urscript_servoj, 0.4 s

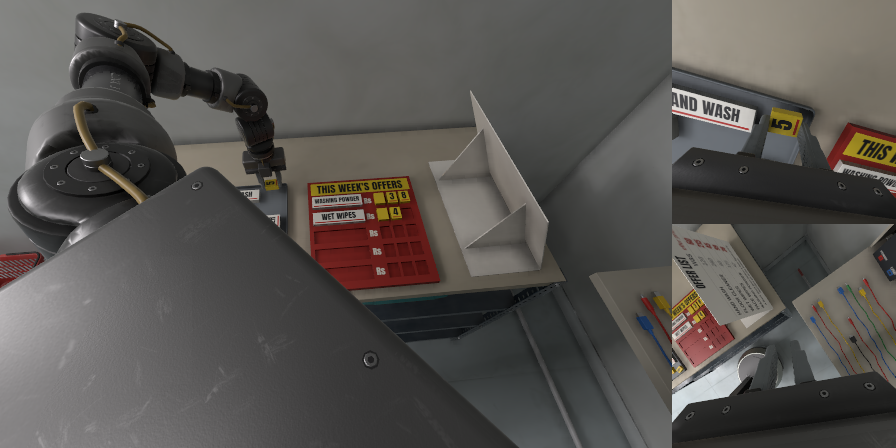R joints -55 147 68 82 -75 26 113, 624 -273 470, 23 19 -96, 47 -88 -6, 20. L joints 73 75 -110 90 -53 -4 -23, 373 587 48, 0 0 -100, 80 -60 0, 39. Torso joints 838. Base. Head 44 58. Camera 100 49 720, 38 37 -85, 70 -72 0
servoj([-0.9589, 2.5606, 1.1949, 1.4280, -1.3057, 0.4577, 1.9809]) # right
rq_move(208) # right
servoj([1.2689, 1.3056, -1.9229, 1.5633, -0.9230, -0.0763, -0.4000]) # left
rq_move(165) # left
set_torso([0.838])
set_base([0.000, 0.000, 0.0000])
set_head([0.7697, 1.0069])

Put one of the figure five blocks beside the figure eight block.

servoj([1.3435, 1.2181, -1.8898, 1.6530, -1.0437, -0.1156, -0.5174]) # left
rq_move(183) # left
set_base([0.000, 0.000, -0.0001])
set_head([0.7674, 1.0062])
